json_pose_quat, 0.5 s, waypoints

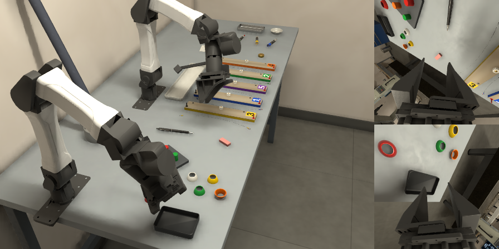R 401 -259 108, 43 30 -85, 65 55 53, 51. L 348 157 126, 23 -52 -82, 8 85 -51, 54. Camera 698 -885 809, -30 76 -58, 94 35 -3
{"right": {"position": [0.401, -0.259, 0.108], "rotation": [0.137, 0.410, 0.870, 0.238], "gripper": 0.051}, "left": {"position": [0.348, 0.157, 0.126], "rotation": [0.123, 0.009, 0.955, -0.270], "gripper": 0.054}}

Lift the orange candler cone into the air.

{"right": {"position": [0.455, -0.204, 0.082], "rotation": [0.210, 0.004, 0.960, 0.185]}, "left": {"position": [0.355, 0.110, 0.162], "rotation": [-0.001, -0.156, 0.910, -0.385]}}
